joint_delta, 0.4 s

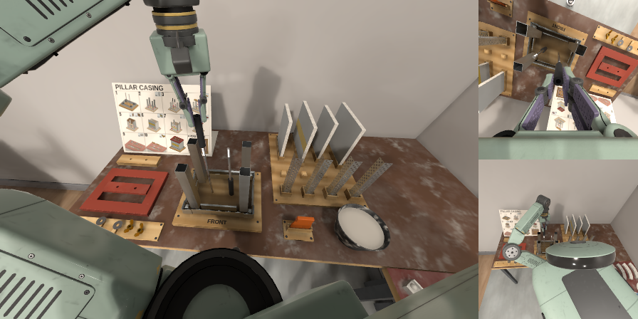R joints -62 122 54 104 47 111 123, 569 -28 333, 0 0 -100, 7 100 0, 15. Torso joints 612. Base. Head -17 47. Camera 232 -24 529, 65 -20 -73, -30 -95 0

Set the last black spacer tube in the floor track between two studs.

R498492504514505492496495 B500500500
